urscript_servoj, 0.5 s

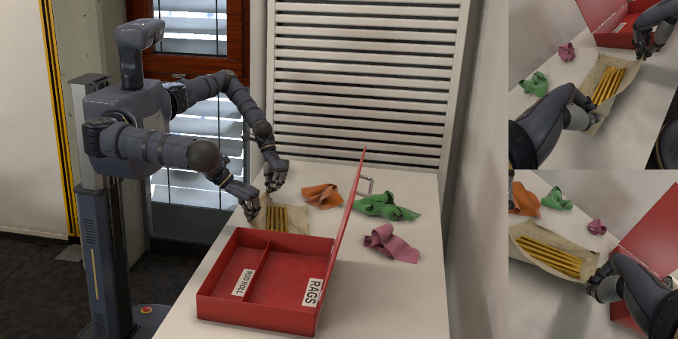R joints 90 7 -119 118 -150 88 -55, 443 43 868, 21 4 -98, 98 4 21, 0, tips 14 37 125, 20 48 125, 4 45 125, -12 47 122, -27 49 110. L joints 94 79 -120 121 79 -28 21, 432 255 870, -11 -24 -96, -89 45 0, 0, tips 15 -41 125, 22 -52 126, 5 -50 126, -13 -47 121, -27 -49 109. Torso joints 680. Base. Camera 1031 -1624 1747, -31 87 -38, 94 33 0
servoj([1.5732, 0.1157, -2.0722, 2.0649, -2.6143, 1.5368, -0.9652]) # right
rq_move(255) # right
set_thumb([0.014, 0.037, 0.125]) # right
set_index([0.020, 0.048, 0.125]) # right
set_middle([0.004, 0.045, 0.125]) # right
set_ring([-0.012, 0.047, 0.122]) # right
set_little([-0.027, 0.049, 0.110]) # right
servoj([1.6406, 1.3827, -2.0875, 2.1130, 1.3772, -0.4887, 0.3675]) # left
rq_move(255) # left
set_thumb([0.015, -0.041, 0.125]) # left
set_index([0.022, -0.052, 0.126]) # left
set_middle([0.005, -0.050, 0.126]) # left
set_ring([-0.013, -0.047, 0.121]) # left
set_little([-0.027, -0.049, 0.109]) # left
set_torso([0.680])
set_base([0.000, 0.000, 0.0000])

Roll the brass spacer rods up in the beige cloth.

servoj([1.6181, 0.1949, -1.9927, 2.0275, -2.4641, 1.3928, -1.0783]) # right
set_thumb([0.016, 0.053, 0.119]) # right
set_index([0.020, 0.041, 0.122]) # right
set_middle([0.004, 0.043, 0.123]) # right
set_ring([-0.012, 0.048, 0.122]) # right
servoj([1.6537, 1.3769, -2.0384, 2.1719, 1.1151, -0.5983, 0.7162]) # left
set_thumb([0.016, -0.056, 0.119]) # left
set_index([0.020, -0.042, 0.123]) # left
set_middle([0.004, -0.046, 0.124]) # left
set_little([-0.027, -0.050, 0.109]) # left
set_base([0.000, 0.000, 0.0002])
